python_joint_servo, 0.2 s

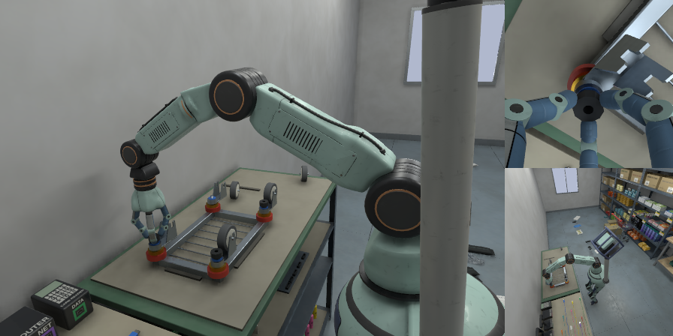R joints 3 49 68 1 57 168, 621 -34 104, 0 1 -100, -99 -14 0, 27, tips 0 -22 146, 18 10 146, -19 11 147. Torso joints 301. Base. Camera 4 633 607, 38 -86 -34, -92 -39 -4
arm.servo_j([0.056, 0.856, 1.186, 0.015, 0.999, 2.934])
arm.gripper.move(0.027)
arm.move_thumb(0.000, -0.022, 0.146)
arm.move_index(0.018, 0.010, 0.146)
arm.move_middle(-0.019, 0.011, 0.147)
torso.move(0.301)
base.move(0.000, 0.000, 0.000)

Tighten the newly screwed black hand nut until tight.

arm.servo_j([0.056, 0.849, 1.185, 0.014, 1.008, 2.852])
arm.gripper.move(0.031)
arm.move_thumb(0.000, -0.025, 0.146)
arm.move_index(0.021, 0.012, 0.146)
arm.move_middle(-0.021, 0.012, 0.147)
